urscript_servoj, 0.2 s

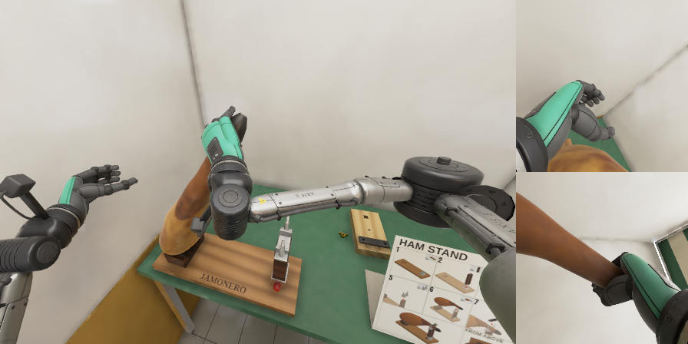R joints 76 32 -87 126 -23 -98 32, 493 -58 544, 80 -55 -22, 57 59 57, 0, tips 27 42 119, 21 49 123, 5 44 120, -12 48 120, -27 89 109. L joints -1 16 6 125 22 -42 80, 533 225 449, 70 -68 -20, -70 -71 -4, 60, tips 15 -9 124, 21 -84 125, 4 -84 125, -12 -84 122, -27 -87 109. Torso joints 445. Base. Head -12 36. Camera 87 -19 741, 79 -17 -59, -21 -98 0
servoj([1.3207, 0.5540, -1.5219, 2.1989, -0.4042, -1.7082, 0.5593]) # right
rq_move(255) # right
set_thumb([0.027, 0.042, 0.119]) # right
set_index([0.021, 0.049, 0.123]) # right
set_middle([0.005, 0.044, 0.120]) # right
set_ring([-0.012, 0.048, 0.120]) # right
set_little([-0.027, 0.089, 0.109]) # right
servoj([-0.0222, 0.2837, 0.1011, 2.1833, 0.3777, -0.7268, 1.3892]) # left
rq_move(96) # left
set_thumb([0.015, -0.009, 0.124]) # left
set_index([0.021, -0.084, 0.125]) # left
set_middle([0.004, -0.084, 0.125]) # left
set_ring([-0.012, -0.084, 0.122]) # left
set_little([-0.027, -0.087, 0.109]) # left
set_torso([0.445])
set_base([0.000, 0.000, 0.0000])
set_head([-0.2108, 0.6265])

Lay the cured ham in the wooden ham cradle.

servoj([1.2751, 0.4976, -1.4794, 2.1838, -0.3982, -1.9276, 0.5861]) # right
set_thumb([0.026, 0.060, 0.110]) # right
set_index([0.019, 0.032, 0.114]) # right
set_ring([-0.012, 0.046, 0.118]) # right
set_little([-0.027, 0.088, 0.110]) # right
servoj([-0.0302, 0.2826, 0.1006, 2.1865, 0.3697, -0.7270, 1.3868]) # left
rq_move(95) # left
set_ring([-0.012, -0.085, 0.122]) # left
set_little([-0.028, -0.087, 0.109]) # left
set_torso([0.449])
set_head([-0.2084, 0.6242])
